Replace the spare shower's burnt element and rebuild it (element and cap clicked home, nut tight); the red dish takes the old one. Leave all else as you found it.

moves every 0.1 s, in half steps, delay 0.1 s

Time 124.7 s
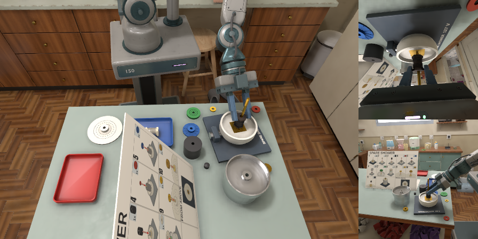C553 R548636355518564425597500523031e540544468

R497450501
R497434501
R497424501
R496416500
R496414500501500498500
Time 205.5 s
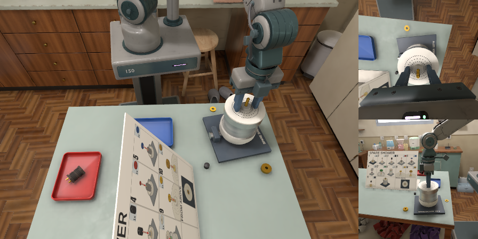C553 R548625357500600500597500522043e518527430

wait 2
R500484500
R500468500
R499446502
R496438502500500500496
R494444510
R486464522
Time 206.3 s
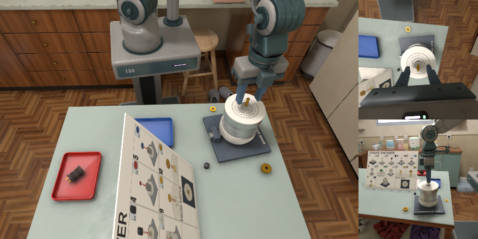C553 R548614357500600500597500522039e513523433

R476498542
R467528560
R458550573e471476538
R458558578
R460570574
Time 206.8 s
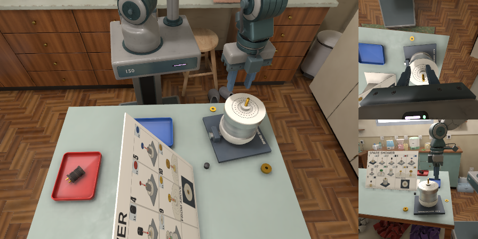C553 R542616368500600500597500523039e507518440

R464580565
R472592548
R480598535
R489600517
R496596507
